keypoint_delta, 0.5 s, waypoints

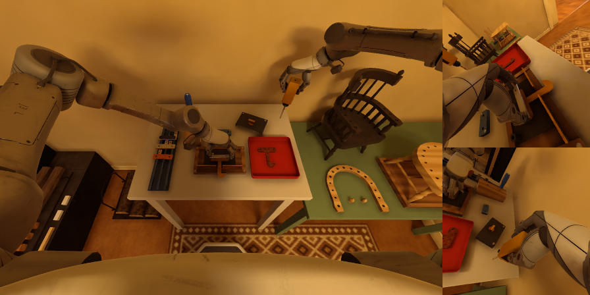R 289 457 608, 2 100 3, -90 0 43, 36, tips 14 23 134, 25 75 135, 7 75 135, -11 75 131. L -5 627 397, 1 100 0, -100 1 0, 70, tips 12 -8 135, 26 -95 135, 6 -93 135, -11 -46 62. Base. Head 0 55. Camera 680, 0 82 57, 100 0 0

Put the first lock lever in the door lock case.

R499498500488500507514500494t506539486i497477492m500487496r500495499 L502506500516500499484500501t500492499i499507500m501505500r500500499 B500499500
